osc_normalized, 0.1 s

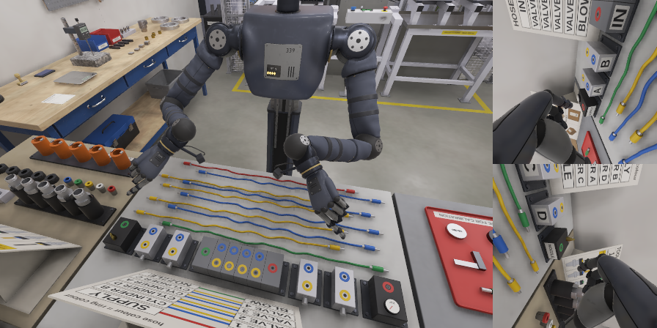R 532 -389 121, 7 -76 -64, 100 4 5, 72, tips 15 -12 123, 15 105 124, 6 44 75, -10 40 67, -21 39 60. L 539 230 121, 3 76 -64, -100 0 -5, 71, tips 15 12 123, 15 -104 124, 6 -44 75, -10 -40 66, -21 -39 60. Base. Camera 940 94 674, -69 -20 -70, -24 97 -4

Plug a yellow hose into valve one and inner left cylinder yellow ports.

[0.022, 0.002, -0.026, 0.000, 0.000, 0.000, -0.42, 0.001, 0.024, 0.006, 0.000, -0.044, 0.005, 0.000, 0.000, 0.000, 0.000, 0.000, 0.000, 0.000, 0.000, 0.000, 0.011, -0.002, -0.025, 0.000, 0.000, 0.000, -0.41, 0.000, -0.024, 0.003, -0.005, 0.031, 0.004, 0.000, 0.000, 0.000, 0.000, 0.000, 0.000, 0.000, 0.000, 0.000, 0.000, 0.000, 0.000]
